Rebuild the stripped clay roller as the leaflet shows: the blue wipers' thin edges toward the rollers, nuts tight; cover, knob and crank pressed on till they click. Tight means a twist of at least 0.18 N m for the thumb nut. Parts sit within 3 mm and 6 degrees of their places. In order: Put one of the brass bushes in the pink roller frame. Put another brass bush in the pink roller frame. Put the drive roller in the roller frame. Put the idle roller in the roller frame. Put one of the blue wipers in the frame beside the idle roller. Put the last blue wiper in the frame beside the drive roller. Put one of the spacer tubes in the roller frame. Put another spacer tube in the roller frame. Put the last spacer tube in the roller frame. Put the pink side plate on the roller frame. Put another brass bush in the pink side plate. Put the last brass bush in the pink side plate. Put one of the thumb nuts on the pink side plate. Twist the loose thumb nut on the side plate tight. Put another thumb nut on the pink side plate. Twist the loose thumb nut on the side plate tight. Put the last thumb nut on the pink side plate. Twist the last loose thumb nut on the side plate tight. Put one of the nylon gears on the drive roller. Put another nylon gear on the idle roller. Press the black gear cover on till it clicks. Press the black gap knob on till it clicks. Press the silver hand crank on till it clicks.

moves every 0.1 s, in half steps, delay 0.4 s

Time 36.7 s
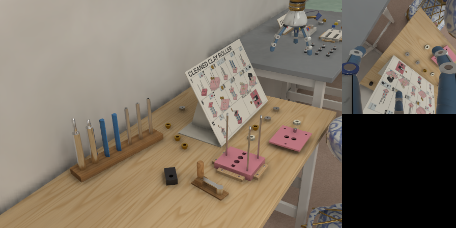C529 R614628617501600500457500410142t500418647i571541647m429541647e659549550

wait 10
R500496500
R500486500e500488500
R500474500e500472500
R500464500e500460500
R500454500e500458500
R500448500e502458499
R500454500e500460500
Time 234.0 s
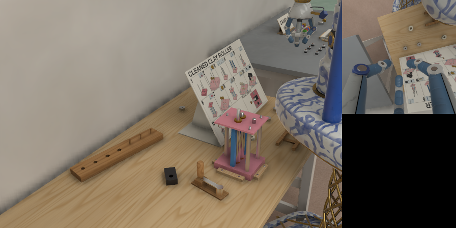C529 R611615602500600500401500485037t500473646i523513646m477513646e623507535

R390504512
R388506511501496503500
R390506512501496503500
R390506512501496503500
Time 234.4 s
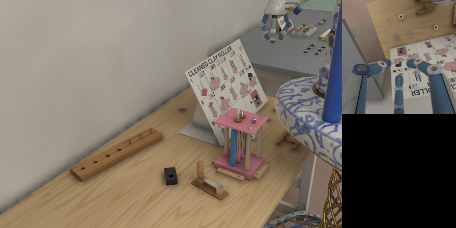C529 R588613604501600500402501482037t500473646i523513646m477513646e620508540

R390506512501494503500
R391506510
R391504510501496503500
R390506512501494503500
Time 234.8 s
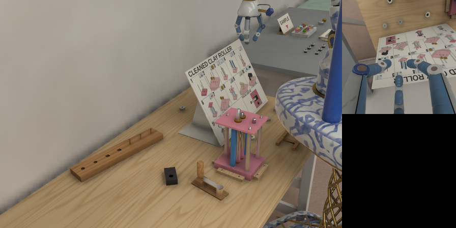C529 R564614607501600500402501478037t500473646i523513646m477513646e613512552

R389506514
R391506513501496503500
R393512511501496503500
R396524514502496501500
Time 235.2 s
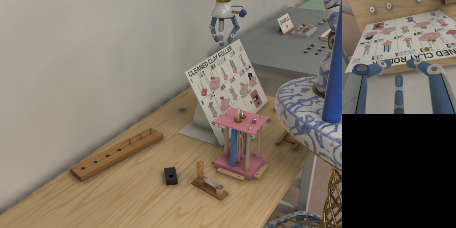C529 R540615609501600500403500475037t500473646i523513646m477513646e601519562

R409550512502496501500
R424574510
R452592507501498503500
R475606505
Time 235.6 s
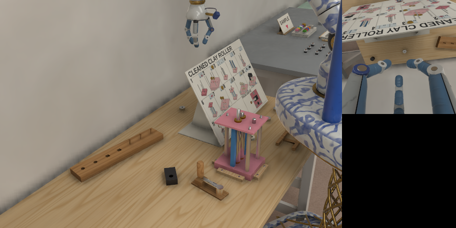C529 R516617612501600499404500472037t500473646i523513646m477513646e585531570

R491610503
R499612502
R502612501
R501610503
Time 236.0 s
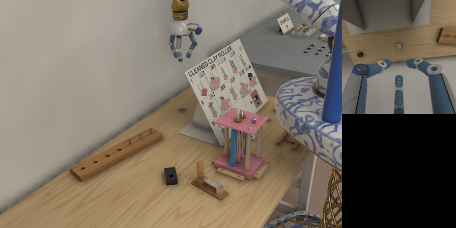C529 R502634613501600499405501470037t500473646i523513646m477513646e571548574

R501610503
R502602501
R502584501
R502560501
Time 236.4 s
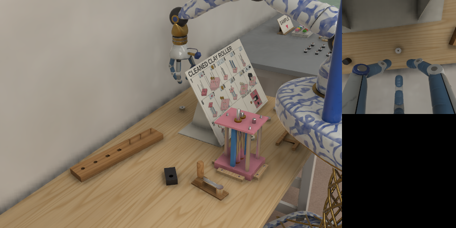C529 R501658613501600500405501470037t500473646i523513646m477513646e567560578

R500532500
hold
hold
hold
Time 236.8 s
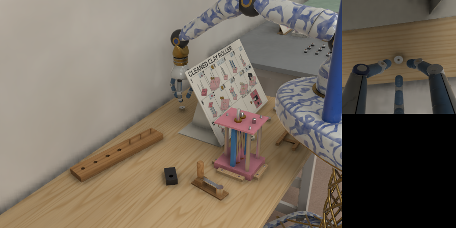C529 R502678614501600500405501469037t500473646i523513646m477513646e563573580

hold
R501520503
R501538503
R499540502
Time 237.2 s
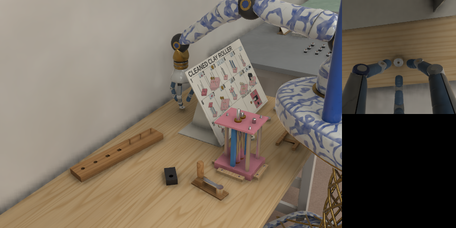C529 R502681614500600500405500469037t500473646i523513646m477513646e563576580

R500528500
R500516500
hold
R500500500500502500500
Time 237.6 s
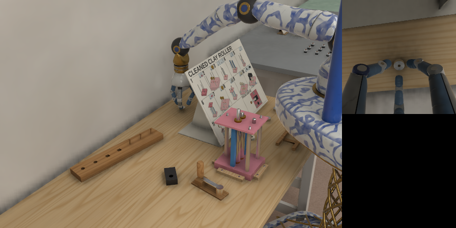C529 R502686614500600500405500469037t500473646i523513646m477513646e562579580

Rt500502500i498499500m502499500
Rt500504500i497498500m504498500
Rt500504500i497498500
Rt500504500i496498500m504498500
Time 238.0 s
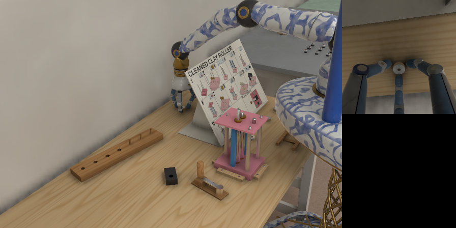C529 R501689614500600500405500469037t500473646i523513646m477513646e561582580

Rt500504500i496498500m504498500
Rt500504500m504498500
Rt500504500i496498500m504497500
Rt500502500i496498500m500499500
